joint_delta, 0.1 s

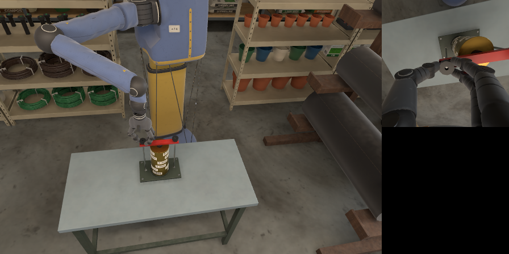R joints 104 59 -115 113 -75 1 78, 667 -410 304, -1 0 -100, 43 90 0, 22, tips 0 -22 176, 15 21 177, -15 24 178. Torso joints 934. Base. Camera 1536 -563 1345, -61 31 -73, 37 92 8

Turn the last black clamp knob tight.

R490503513499496498734485t500523490i500485494m500478492 T501 B500500500
